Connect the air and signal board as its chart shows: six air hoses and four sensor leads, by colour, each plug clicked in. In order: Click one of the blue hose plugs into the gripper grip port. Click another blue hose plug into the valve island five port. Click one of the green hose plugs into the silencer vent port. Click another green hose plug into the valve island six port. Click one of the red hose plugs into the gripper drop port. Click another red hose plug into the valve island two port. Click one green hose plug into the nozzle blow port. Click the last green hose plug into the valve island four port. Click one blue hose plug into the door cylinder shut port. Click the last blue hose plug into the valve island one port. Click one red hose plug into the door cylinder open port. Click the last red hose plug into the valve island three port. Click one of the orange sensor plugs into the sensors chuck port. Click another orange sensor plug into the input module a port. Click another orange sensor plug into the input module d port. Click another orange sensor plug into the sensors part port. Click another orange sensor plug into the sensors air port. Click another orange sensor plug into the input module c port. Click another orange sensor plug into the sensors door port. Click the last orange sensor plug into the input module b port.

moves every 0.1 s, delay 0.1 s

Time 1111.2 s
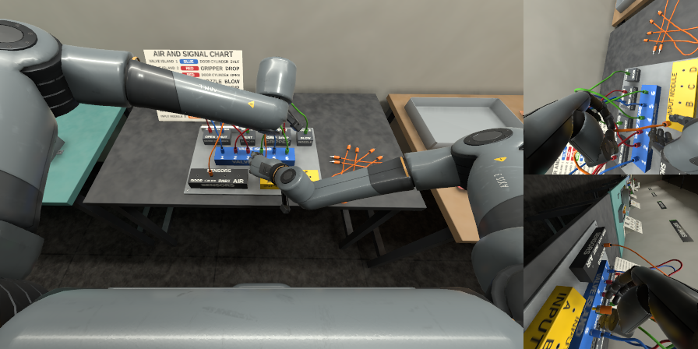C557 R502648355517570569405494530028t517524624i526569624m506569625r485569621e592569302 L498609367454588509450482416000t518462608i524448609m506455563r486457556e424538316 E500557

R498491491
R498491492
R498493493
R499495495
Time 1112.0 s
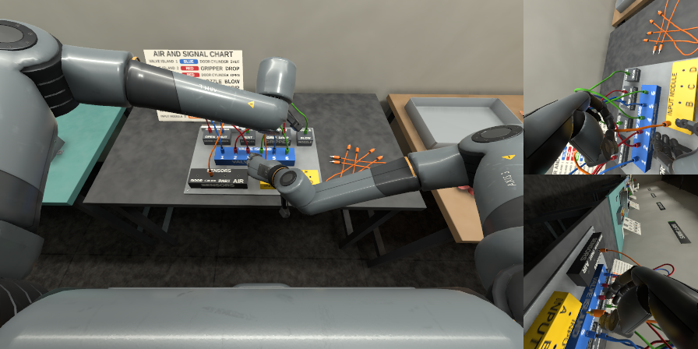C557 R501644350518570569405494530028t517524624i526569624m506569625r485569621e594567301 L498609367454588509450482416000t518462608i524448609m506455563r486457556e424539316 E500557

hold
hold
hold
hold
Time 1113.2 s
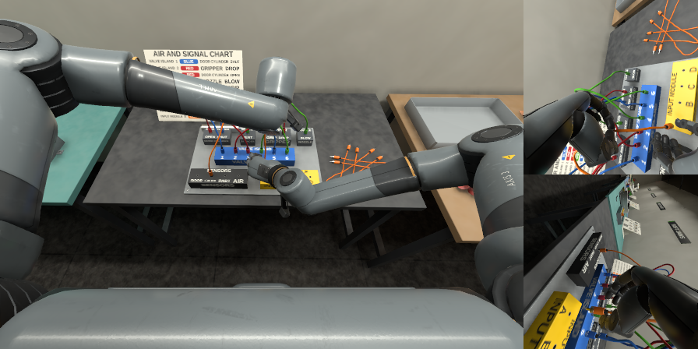C557 R501644350518570569405494530028t517524624i526569624m506569625r485569621e594567301 L498609367454588509450482416000t518462608i524448609m506455563r486457556e424539316 E500557

hold
hold
hold
hold
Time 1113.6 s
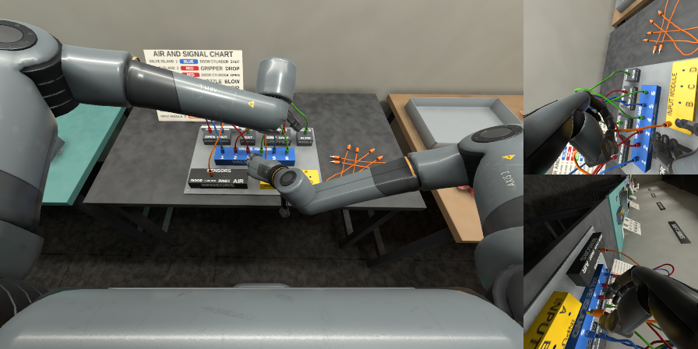C557 R501644350518570569405494530028t517524624i526569624m506569625r485569621e594567301 L498609367454588509450482416000t518462608i524448609m506455563r486457556e424539316 E500557

hold
hold
hold
hold
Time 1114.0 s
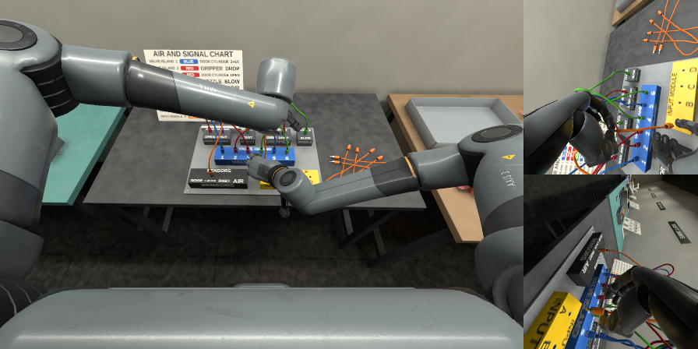C557 R501644350518570569405494530028t517524624i526569624m506569625r485569621e594567301 L498609367454588509450482416000t518462608i524448609m506455563r486457556e424539316 E500557

hold
hold
hold
hold
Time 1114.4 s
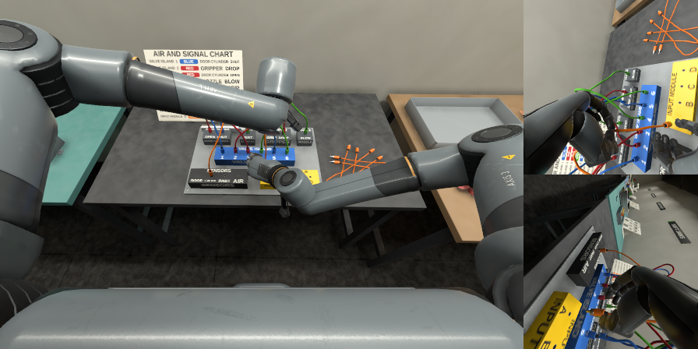C557 R501644350518570569405494530028t517524624i526569624m506569625r485569621e594567301 L498609367454588509450482416000t518462608i524448609m506455563r486457556e424539316 E500557

hold
hold
hold
hold
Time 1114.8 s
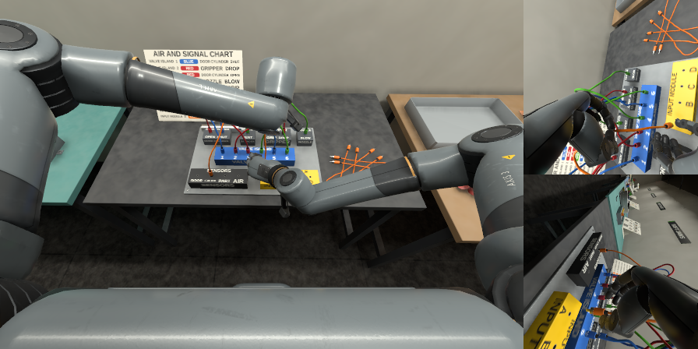C557 R501644350518570569405494530028t517524624i526569624m506569625r485569621e594567301 L498609367454588509450482416000t518462608i524448609m506455563r486457556e424539316 E500557

hold
hold
hold
hold
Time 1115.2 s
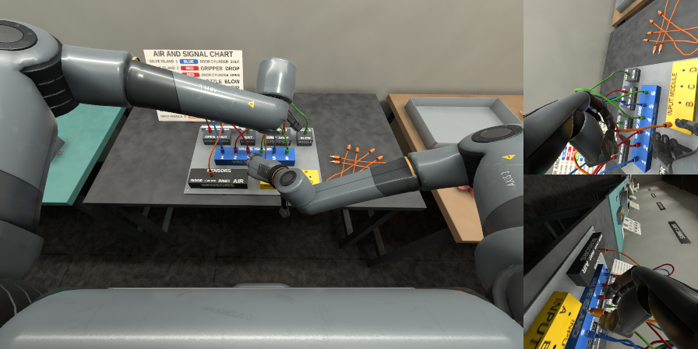C557 R501644350518570569405494530028t517524624i526569624m506569625r485569621e594567301 L498609367454588509450482416000t518462608i524448609m506455563r486457556e424539316 E500557

hold
hold
hold
hold
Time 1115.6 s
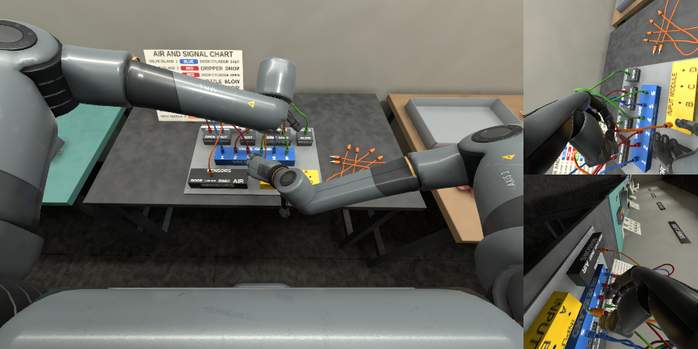C557 R501644350518570569405494530028t517524624i526569624m506569625r485569621e594567301 L498609367454588509450482416000t518462608i524448609m506455563r486457556e424539316 E500557

hold
R500504503500500499500t500502500i500498500m500498500r500498500
R501508506501501497500t500507499i500497500e493500505
R501509508501501496500t500502500i500499500
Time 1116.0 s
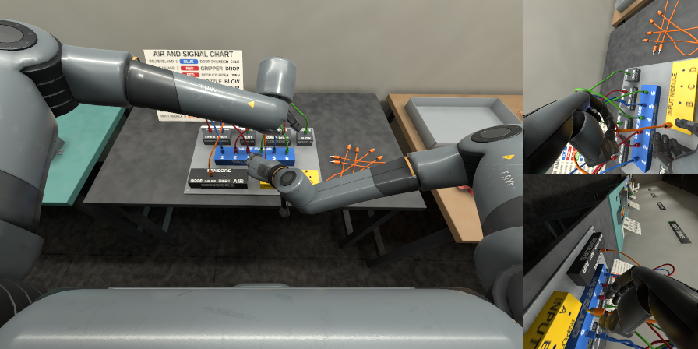C557 R501644351518570569405495530028t517525624i526569624m506569625r485569621e593567302 L498609367454588509450482416000t518462608i524448609m506455563r486457556e424539316 E500557

R500509508501500496500t500506499i500497500m500498500r500499500
R500507507501500497500t500498500i500499500m500499500
R501505504501500498500
R501503502i500501500
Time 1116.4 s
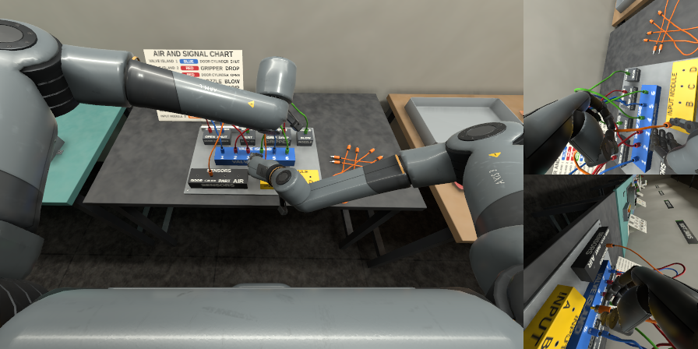C557 R501648354522568570405500531020t517530623i525566624m506566625r486567621e590568304 L498609367454588509450482416000t518462608i524448609m506455563r486457556e424538316 E500557

R500501500
hold
hold
hold
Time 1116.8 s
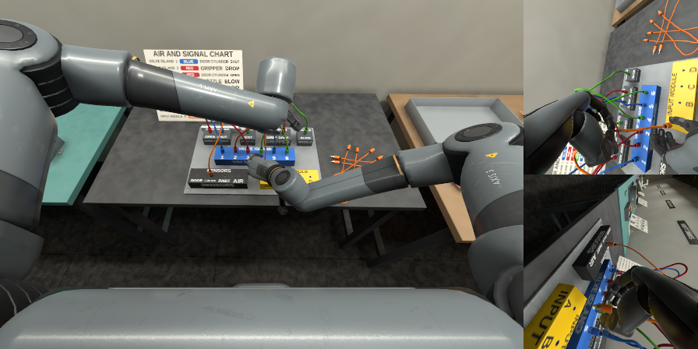C557 R501649355523567570405500531023t517527623i525567624m506566625r486567621e589568304 L498608367454588509450482416000t518462608i524448609m506455563r486457556e424538316 E500557

hold
hold
hold
hold
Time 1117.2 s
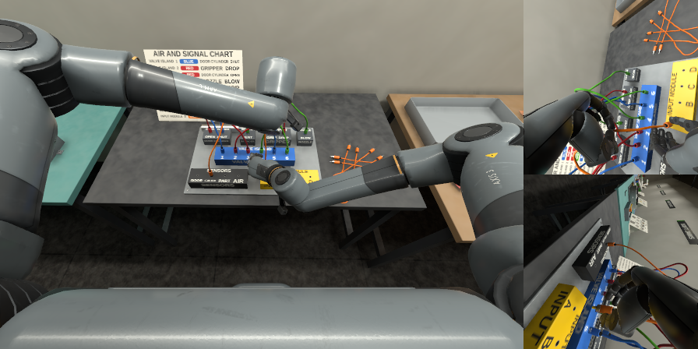C557 R501649355523567570405500531023t517527623i525567624m506566625r486567621e589568304 L498608367454588509450482416000t518462608i524448609m506455563r486457556e424538316 E500557

hold
hold
Rt500504500i500496500m500495500r500496500
hold
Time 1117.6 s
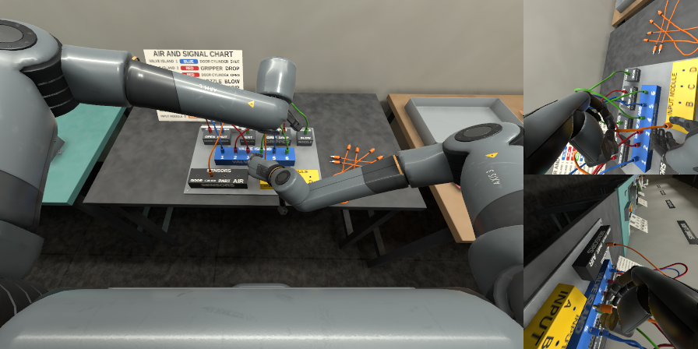C557 R501649355523567570405500531023t517527623i525567624m506566625r486567621e589568304 L498608367454588509450482416000t518462608i524448609m506455563r486457556e424538316 E500557

Ri500496500m500495500r500495500
Rt500503500i500495500m500495500r500495500
Rt500503500m500495500r500495500
Ri500495500m500495500r500495500
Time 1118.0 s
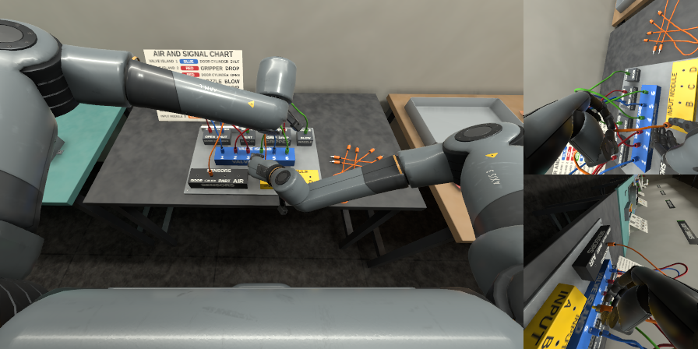C557 R501649355523567570405500531014t517531623i525562625m506561625r486562621e589568304 L498608367454588509450482416000t518462608i524448609m506455563r486457556e424538316 E500557

Rt500503501i500495500m500495500r500495500
R500500500t500498500i500495500m500500499r500495500
Ri500495500r500495500
Rt500502499m500498499r500495500
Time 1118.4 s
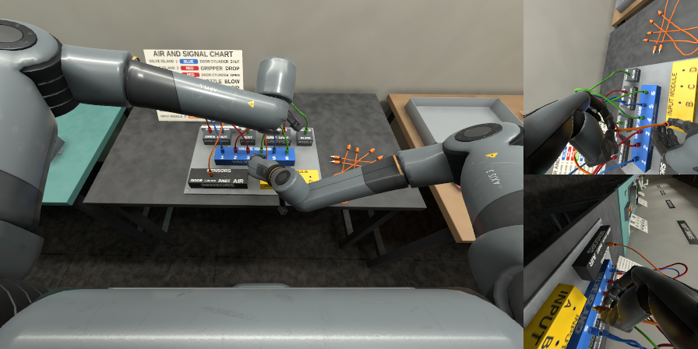C557 R501649355523567570405500531009t517531624i524556625m506557625r487556621e589568304 L498608367454588509450482416000t518462608i524448609m506455563r486457556e424538316 E500557

Rt501517495i499494497m500494498r500496500
Rt503530489i499487493m500490496
Rt505538482i499483490m500486494
Rt504533484i499485492m500484492
